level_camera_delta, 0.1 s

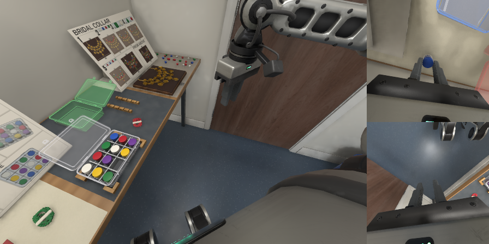R 135 257 317, 0 100 0, -82 0 -58, 26. L -709 380 -155, 0 100 0, -23 0 -97, 26. Base. Head -23 49. Camera 430, 0 75 66, 100 0 0

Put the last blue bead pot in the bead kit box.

R500500500 L508465495500500500495
